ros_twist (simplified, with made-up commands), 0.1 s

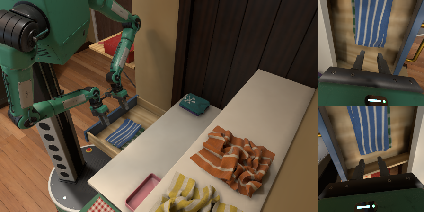R 186 37 811, 32 -14 -94, 85 -39 35, 35. L 261 191 815, 34 -19 -92, -79 48 -38, 35. Base. Camera 649 -884 1812, -12 75 -66, 98 18 3

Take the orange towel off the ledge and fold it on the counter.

right_twist: {linear: {x: 0.073, y: -0.052, z: 0.115}, angular: {x: 0.00, y: 0.00, z: 0.00}}
right_gripper: {position: 0.035}
left_twist: {linear: {x: 0.071, y: -0.038, z: 0.104}, angular: {x: -0.03, y: 0.10, z: 0.00}}
left_gripper: {position: 0.035}
cmd_vel: {linear: {x: 0.000, y: 0.000}, angular: {z: 0.00}}
